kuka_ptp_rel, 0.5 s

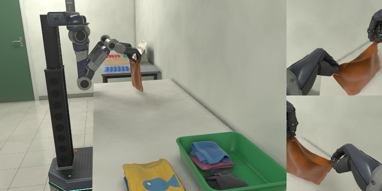R joints -19 6 12 132 11 -75 0, 455 -99 1077, 40 25 -88, 88 17 45, 0, tips 15 43 122, 21 59 125, 4 58 125, -13 53 122, -28 55 109. L joints -19 4 5 136 0 -75 9, 443 97 1082, 43 -21 -88, -89 9 -45, 0, tips 16 -37 126, 22 -50 126, 4 -50 126, -13 -47 122, -28 -49 110. Torso joints 649. Base. Camera 203 -1807 1377, 16 94 -31, 98 -18 -1

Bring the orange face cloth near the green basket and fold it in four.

R: PTP_REL {A1 -0.18, A2 -2.33, A3 0.10, A4 4.58, A5 -3.17, A6 -0.36, A7 5.01}
R: GRIP(0.0)
R: SET_thumb({thumb_x 0.0, thumb_y 1.4, thumb_z 0.2})
R: SET_middle({middle_x -0.5, middle_y -1.5, middle_z 0.1})
R: SET_ring({ring_x -0.1, ring_y -1.1, ring_z 0.3})
L: PTP_REL {A1 -0.67, A2 2.11, A3 -0.74, A4 0.22, A5 0.07, A6 -1.33, A7 0.12}
